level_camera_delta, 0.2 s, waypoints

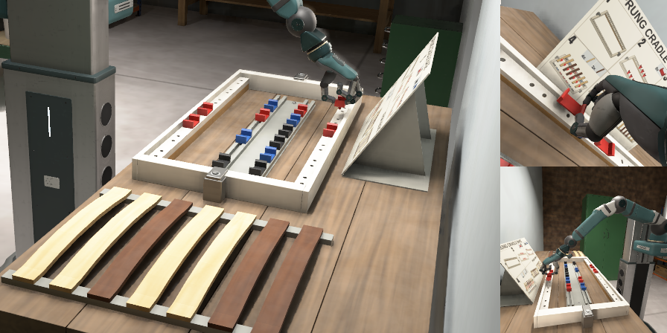R 274 574 1739, 3 100 -4, 96 -4 -27, 12, tips 18 28 107, 18 64 108, 7 45 63. Base. Camera 649, 3 40 92, 100 -7 0

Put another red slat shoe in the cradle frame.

R501500501500500500488t500507497i501492497m500500500 B469500499
